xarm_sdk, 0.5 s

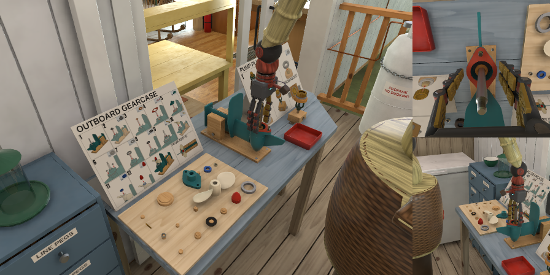R 580 -31 148, 0 0 -100, -24 97 0, 75. Base. Camera -74 651 764, 67 -45 -60, -56 -83 0
arm.set_servo_cartesian([579.9, -30.9, 148.0, -179.9, -0.1, -166.2])
arm.set_gripper_position(480)
base.move(0.0, 0.0, 0.0)

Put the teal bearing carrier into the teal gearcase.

arm.set_servo_cartesian([579.7, -30.3, 229.6, -179.9, -0.1, -166.2])
base.move(-0.1, 0.0, 0.0)
